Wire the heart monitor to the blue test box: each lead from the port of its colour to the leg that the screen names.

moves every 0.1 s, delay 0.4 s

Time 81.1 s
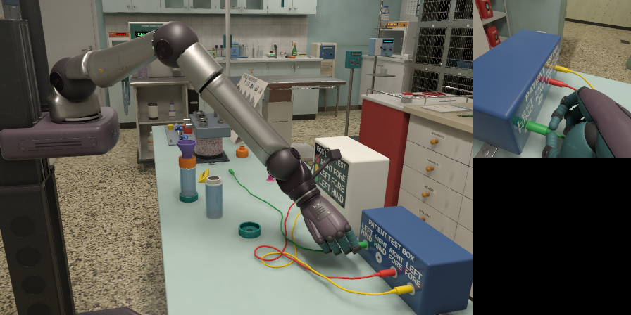C518 R562613437551585511521500402000t517536606i520553608m506544564r490541557l479540552e467509475

hold
Rt501506497i500495497m500500501r500501500l500500501
R499500500t501501499i500501498m500499505r500499504l500500503
Rt500495500i499509499m500498508r500498508l501498504
R500499500t500493502i498511500m500500506r500499506l501498504
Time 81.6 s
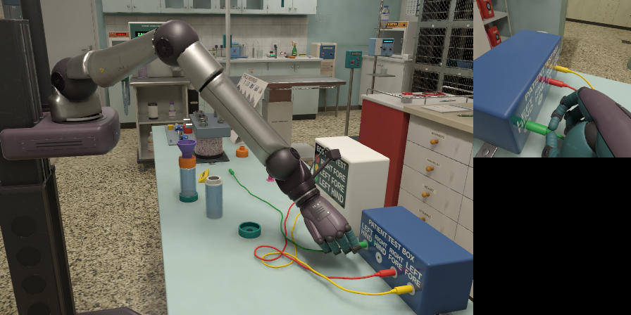C518 R562613437551585512522500402000t517536606i520553608m506545563r490542556l478542551e467508475

R499497500t500493501m500500506r500499503l500499503
R498495501m500500505r500500502
R495488503500499500500t500499499m500500502r500500502l500500502
R491480507500498500500t499497499i499504500m500500502r500500502
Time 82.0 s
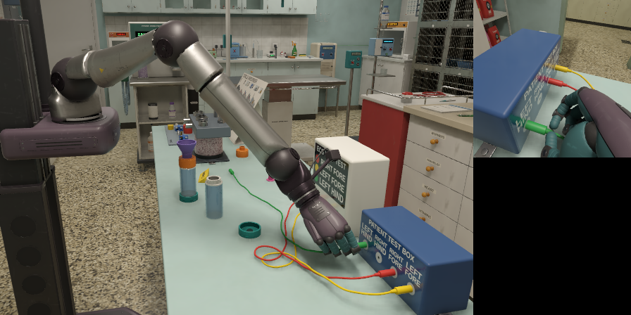C518 R562613437551585512522500402001t518534606i519558607m506543569r490541562l478541554e467508475

R485470520500494500500m500500501r500500502l500500502
R480465535500489500500
R475466554500484501500
R471470567500481501500l501499501
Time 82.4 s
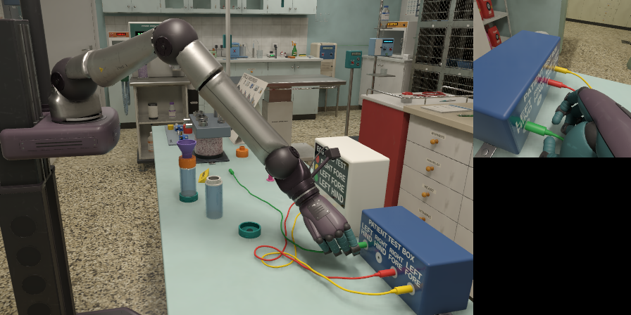C518 R561612437551585512522500402010t518529607i518564608m506543573r490541564l478540557e467507475

R468477575500478501500l501499501
R467482578501477501500e472471488
R465487579501475501500
R464490579501475501500
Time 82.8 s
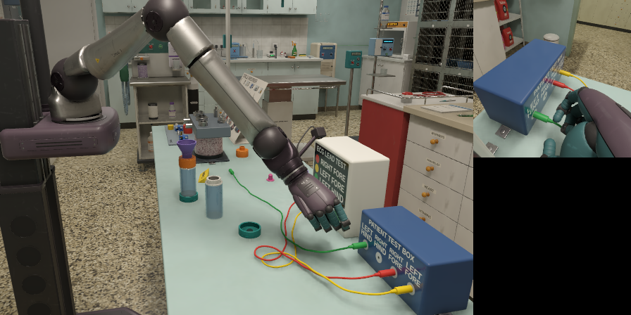C518 R555602448549585517533500406014t517527606i517568608m506543574r490541566l478540559e462495476

R462493579500474500500
R461495578500473500500
R461498578501472500500
R461499577501472500500e491501487
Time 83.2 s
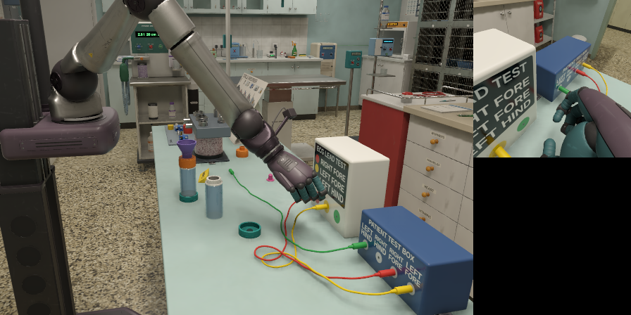C518 R545596473542586529555501417014t517527606i517568608m506543574r490541566l479539559e453484474

R462500578501471500500e495505488
R462502578501470500500
R463504579501468500500
R464506578501467500500
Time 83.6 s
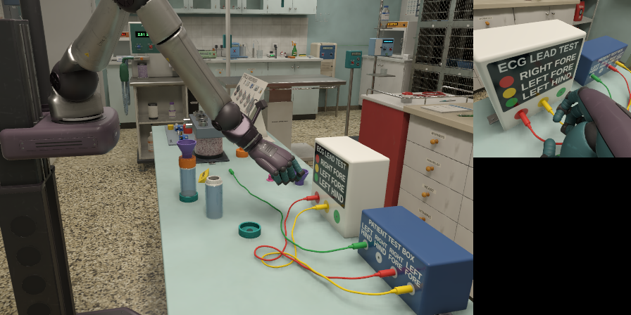C518 R533595498532586540577501436014t517527606i517568608m506543574r490541566l479539559e448480471

R465510579501465499500
R465513578501464499500
R465519577502463499500
R466523575502462500500
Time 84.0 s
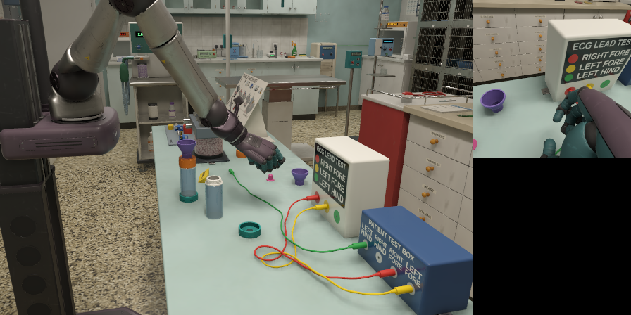C518 R521596524517586548594502465014t517527606i517568608m506543574r490541566l479539559e447482468

R468527569502464500500
R471529562502467500500
R476529549502475500500
R482526537501482500500
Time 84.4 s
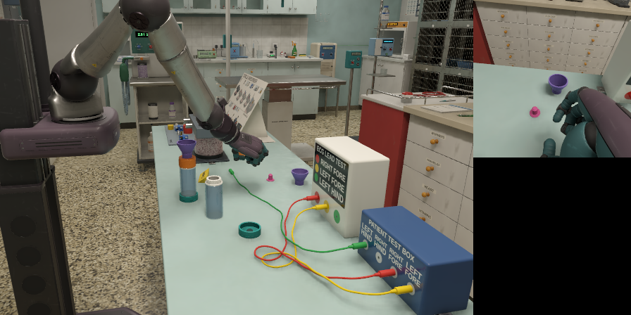C518 R509600549497585552600501503014t517527606i517568608m506543574r490541566l479539559e453489468

R487521525501489500500
R492516516501493499500
R495511508
hold
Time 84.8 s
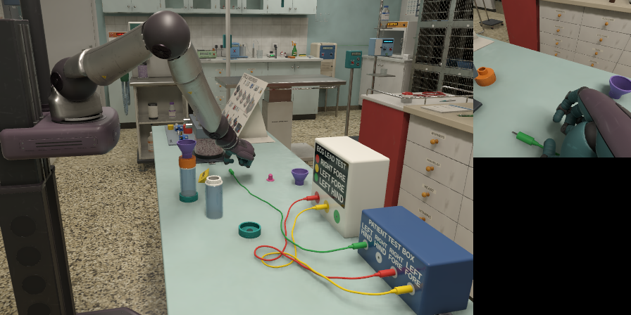C518 R500610568479584549593501537014t517527606i517568608m506543574r490541566l479539559e463503471

hold
hold
hold
hold
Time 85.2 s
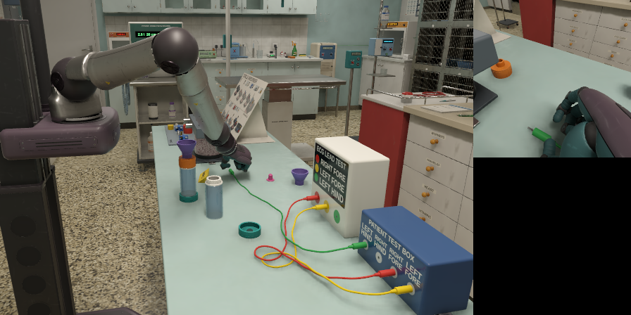C518 R498615573476584548589500545014t517527606i517568608m506543574r490541566l479539559e467512473

hold
R500499499
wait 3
R497506503499500500500
R495513506i500499500
R494517507t501503500i501497499m500500499r500500499
R495517505t501504500i501495500m500501500r500499500
R497512502i501495500
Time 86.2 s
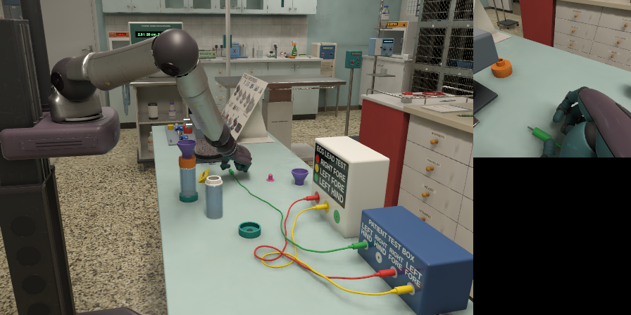C518 R498615573476584548589500545014t517527606i517568608m506543574r490541566l479539559e467512473

R498507501t500503500i500496500
R499504500i500495500
R499503500t500502500i500495500r500501500
Rt500502500i501495500
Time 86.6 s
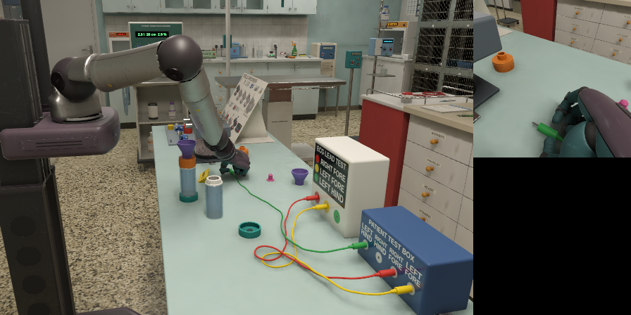C518 R496620575476585548589500545009t518530606i518564608m506544574r490540566l479539559e469516475

Rt500503500
Rt500499500i500499500
Rt500502498i500497498m500499498r500500498l500500499
Rt501506497i501494496m500500497r500500497l500500497
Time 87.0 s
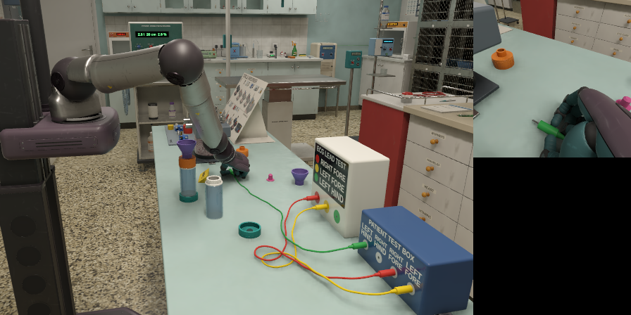C518 R496622575476585548589500545004t518532606i518559608m506544574r490540566l479539559e469518475

Ri501494496m500500497l501500497
R499498499t501508497i502492496m500500497r500500497
R501491496500501500500t502515492i503486491m500500497r500500497l501501498
R504482490t503520488i504481486m500500497l500500498
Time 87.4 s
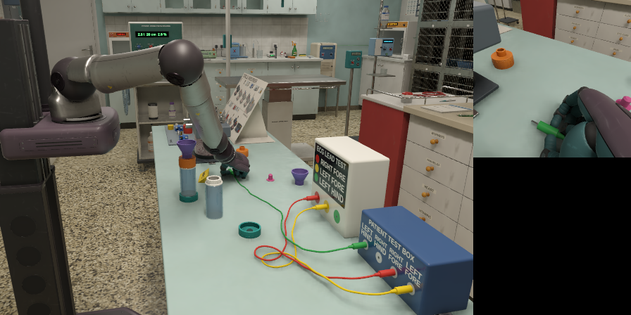C518 R496622575476585548589500545002t518534605i518557607m506544573r490540564l479539558e470518475

R512473476499503500500i504481486m500500497r500500497l500500498
R519467460499505500500t503520489i504480487m500500497l500500498
R526465445499508501500t502516492i503483490m500500497r499500497l500501498
R530466435499510501500t502512494i503487493m500500497l500501498
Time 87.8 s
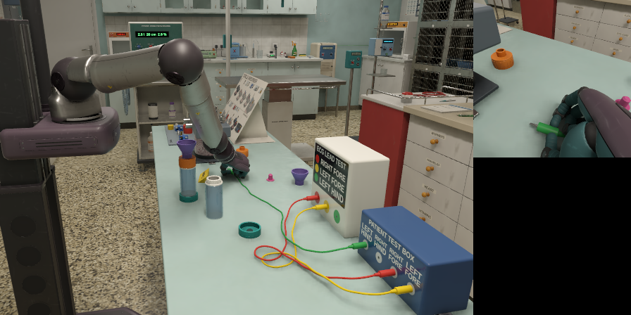C518 R496621574476585548590500544001t517535605i519557607m507544569r491540561l479540556e469518475

R533468429499512501500t502508496i502491495m500500497r500501497l500501498
R535471426498515501500t501505497i501493496m500500497l500501498
R536475425498518501500t501505498i501494497m500501498
R537479424498522502500t501504498r499502499l500501499
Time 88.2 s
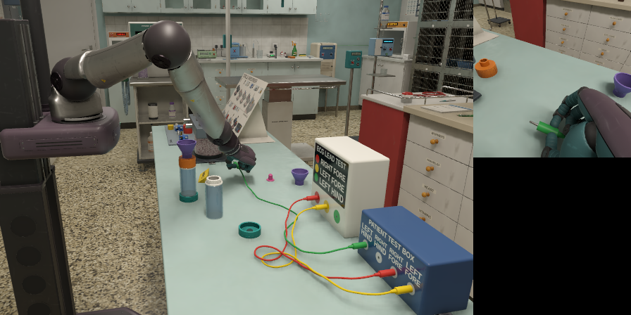C518 R504610560479585548593501538000t517535606i518556608m507544565r490540558l479540553e460506466

R537485424499529502500
R537491425499536502500
R536498428499543503500
R535503431499548503500t500505498i501494496
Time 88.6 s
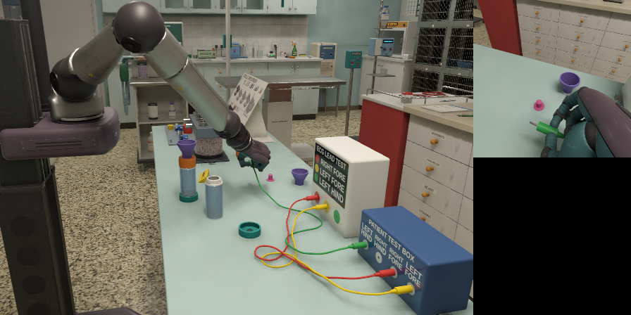C518 R514602539486586550597503523001t518535606i518557608m507545562r490541556l478541551e452500459

R534506432500551503500t500506497i501493495e518476540
R535507431500551502500t501507497i502492495
R534507428501551502500t501509496i502491494
R533508428501549501500t501511495i502489493
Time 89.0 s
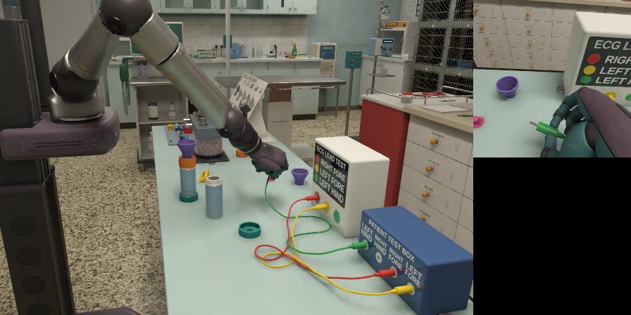C518 R526600515503586551599506484001t518534606i518557608m507545562r490543556l478542550e446492458

R528510432501547500500
R522513439501544500500t502512495i503488493
R515520452502539499500e531517542
R510525466502533499500e529524532
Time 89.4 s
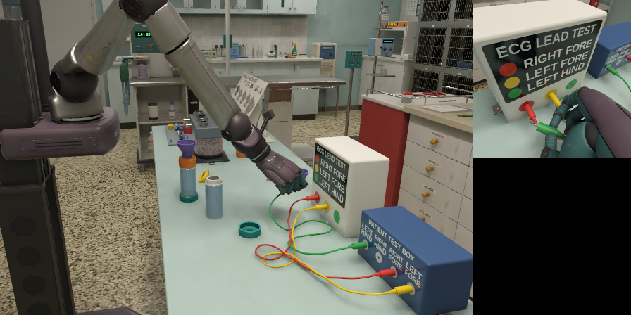C518 R538603493527586544575510435001t518535606i519556608m507545562r490543556l478542550e452485471

R509525481501524499500e523526521
R510520492500515499500t502510495e518522517
R508512499i502489493
hold
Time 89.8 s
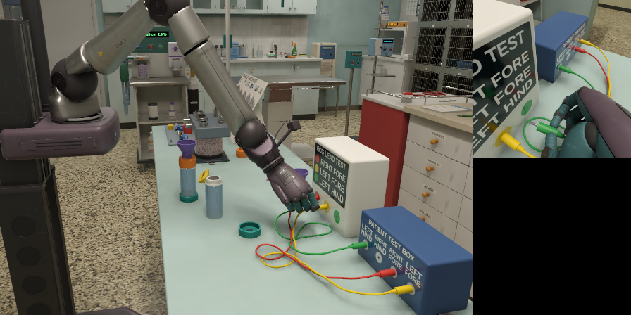C518 R547608472546584528534512407001t517535606i518557608m507545562r490543556l478542550e464489487

Rt501509496i502490494
hold
hold
R502500500499499504500
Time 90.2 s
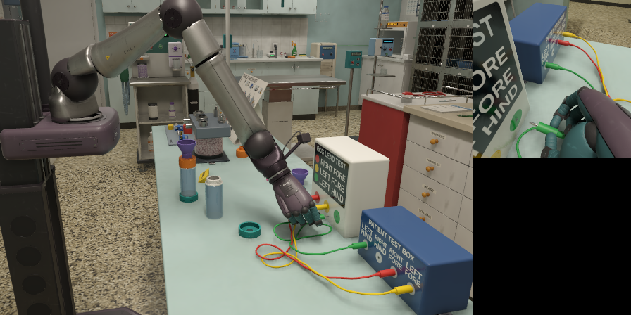C518 R550613470550584522522512403001t518535606i518556608m507545562r490543556l478542550e468494491

R507499502498499506500
R511498504498498507500
R512498505e506506512
R511498504500499503500e504506504
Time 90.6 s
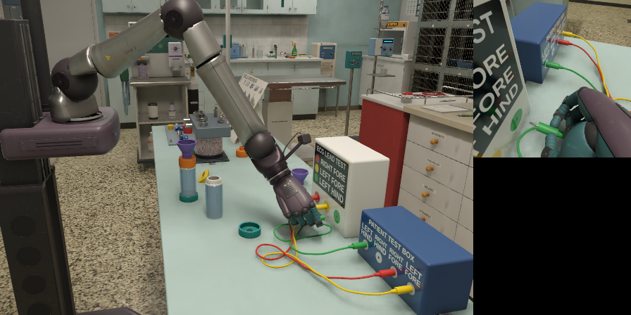C518 R550614470550584522521512403001t517535606i518556608m507545562r490543556l478542550e468494492

R510498503t502511494i503488492m500500501l500500501
R509498503t503518490i504482487m500500502r500500501
R509498503t504523486i506478483m500500501
R510498504t504523485i506478482
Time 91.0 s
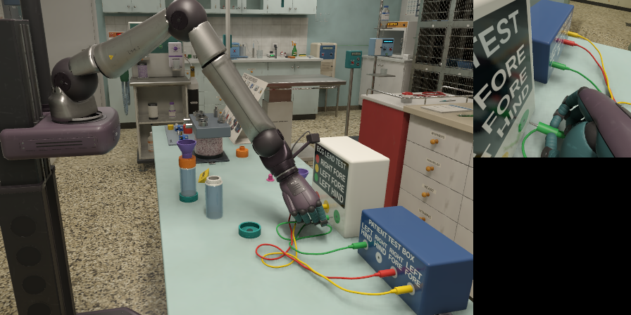C518 R553614471544587521522512403001t517535606i518556608m507545562r490543556l478542550e470495496

R511497505i506477482r500501499
R513497506t504523485m500500499
R513496506
R512496506
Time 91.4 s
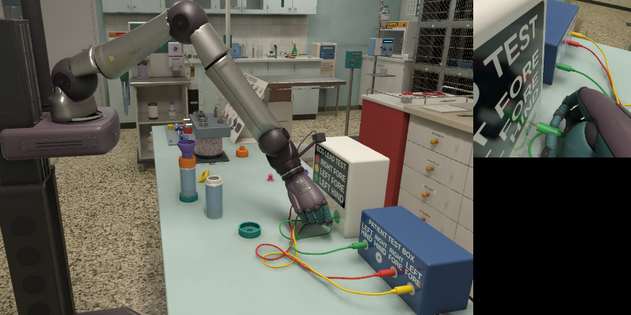C518 R556614471543588521522513403001t517535606i518557608m507545563r490543557l478542551e471497496

hold
hold
hold
R501498501
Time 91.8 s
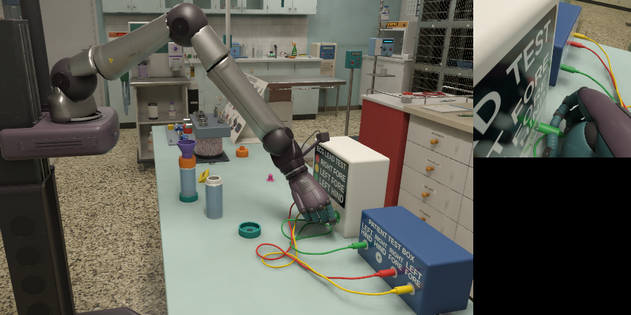C518 R558613472543588521521512403000t516536606i518557609m507545563r490543556l478542551e471498495

R496499499
R495499498
R495499499
hold
Rt503521486i505479484l501500499
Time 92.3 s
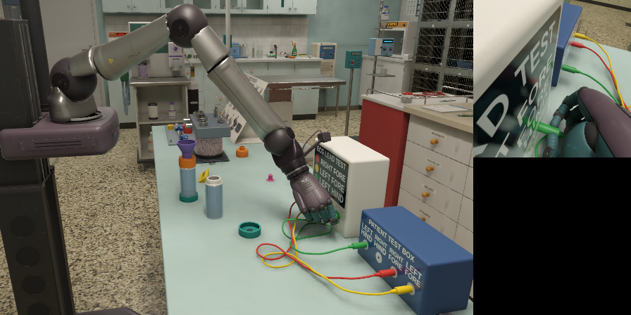C518 R558614472543588521521513403000t516536606i518557609m507545563r490543556l478542551e471499495

R497499500t503523484i505477482
hold
Rt502513493i503487492
R498499500t500499500i500499500l500500501
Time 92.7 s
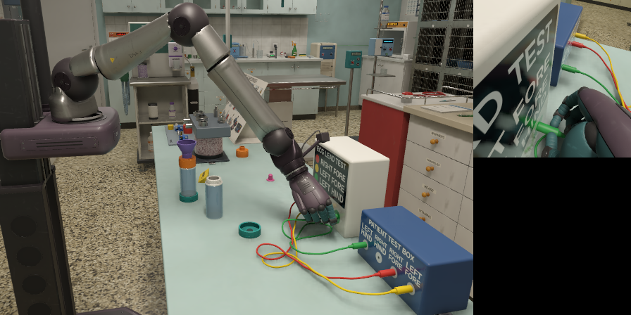C518 R558614472543588521522513403000t517535606i518557609m507545563r490543556l478542551e471498495

Rt500498500i500502500
Rt500495501i500504500
R499499500t500493501i499508499m500499503r500499502l500499501
R499498499t500493501i499507499m500499507r500496504l501497503
R497493500t500499499i499504499m500499508r500499505l500499503
R494485499500501500500t500502499i500500499m500499507r500499503l501499505
